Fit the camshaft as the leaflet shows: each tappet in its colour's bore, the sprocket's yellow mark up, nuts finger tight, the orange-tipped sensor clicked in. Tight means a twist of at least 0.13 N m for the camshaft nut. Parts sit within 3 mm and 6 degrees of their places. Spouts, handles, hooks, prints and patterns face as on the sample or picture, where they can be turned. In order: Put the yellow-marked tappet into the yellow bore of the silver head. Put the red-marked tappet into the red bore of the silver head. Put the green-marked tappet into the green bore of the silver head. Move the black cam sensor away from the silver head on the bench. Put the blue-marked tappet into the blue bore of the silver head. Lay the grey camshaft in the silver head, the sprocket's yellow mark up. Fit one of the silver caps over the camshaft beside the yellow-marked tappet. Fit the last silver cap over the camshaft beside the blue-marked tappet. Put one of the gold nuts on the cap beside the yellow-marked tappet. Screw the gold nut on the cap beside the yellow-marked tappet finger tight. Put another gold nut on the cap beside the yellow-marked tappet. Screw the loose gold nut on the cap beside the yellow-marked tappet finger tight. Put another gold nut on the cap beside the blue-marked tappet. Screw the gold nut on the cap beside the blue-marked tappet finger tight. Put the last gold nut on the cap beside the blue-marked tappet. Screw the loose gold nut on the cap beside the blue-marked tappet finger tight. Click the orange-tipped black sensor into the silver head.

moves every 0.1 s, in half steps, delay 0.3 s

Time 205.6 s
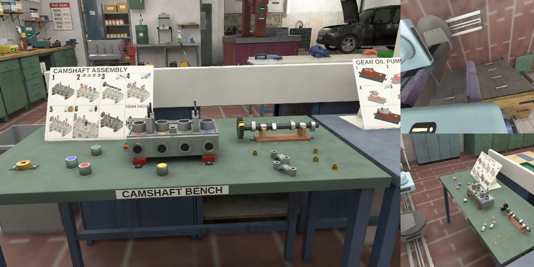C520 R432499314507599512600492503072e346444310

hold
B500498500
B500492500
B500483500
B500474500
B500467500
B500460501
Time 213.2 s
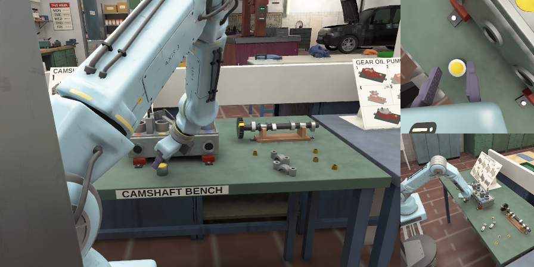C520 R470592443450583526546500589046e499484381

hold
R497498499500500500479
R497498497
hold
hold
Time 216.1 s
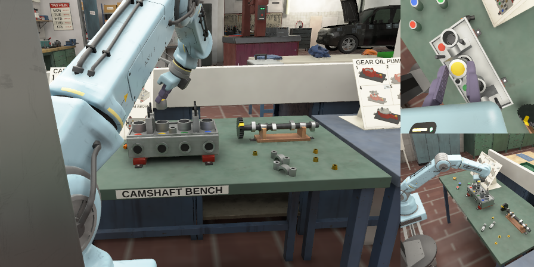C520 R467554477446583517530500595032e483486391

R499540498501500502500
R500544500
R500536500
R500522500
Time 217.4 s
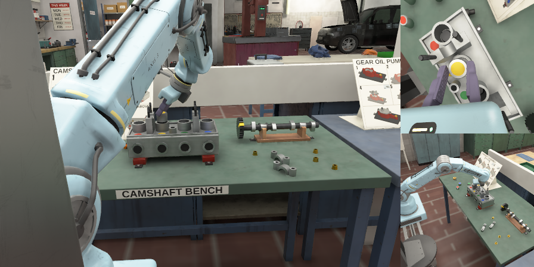C520 R467564477446582517530500595032e485489393

R500512500
R500510500
R500510500
R500512500
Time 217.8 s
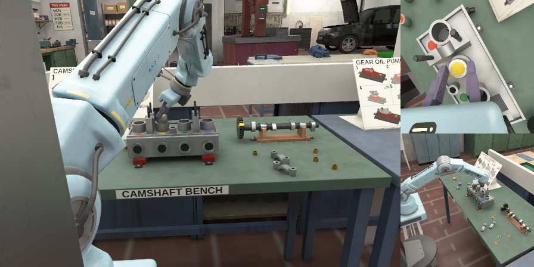C520 R467567477446582517530500595032e485490394

R500512500
R500508500
R500504500
hold
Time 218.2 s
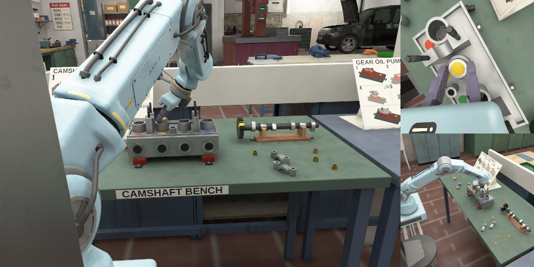C520 R467569477446582517530500595032e485491395

hold
R501500502499500498510
R502500504
hold
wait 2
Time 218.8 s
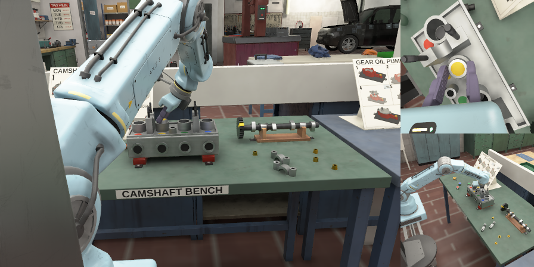C520 R467570477446583517530500595032e485492395

hold
hold
R500478500500500500504
R500452500
R497432497
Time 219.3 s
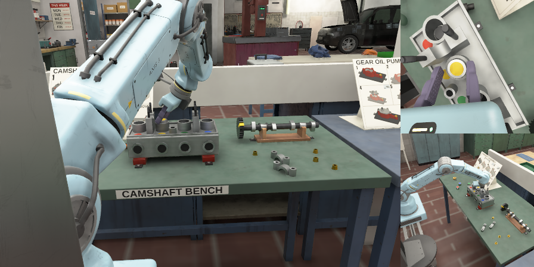C520 R467570477446583517530500595042e485492395

R488426492
R461432478500498500500
R437450463501496502500
R422488454501496502500e476454467
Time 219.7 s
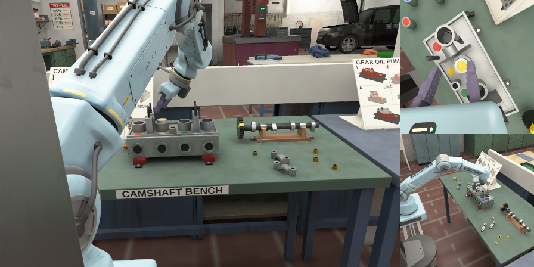C520 R467561477446583517530500595046e483488393

R419522453500496500500e478466477
R419542453500496500500
R420546455500496500500
R425554455500496500500
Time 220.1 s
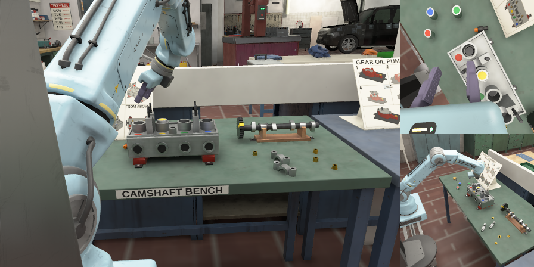C520 R453552469446582516528500596046e478478386

R428558458500496500500
R431562459498496501500
R432564461498496501500
R434564462
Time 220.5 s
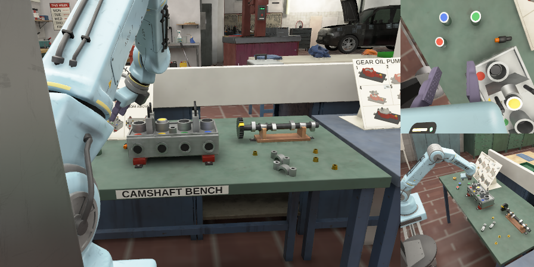C520 R436563459445582515525499597046e473474384

R437560463500496500500
R452546471
R467532480
R483516488
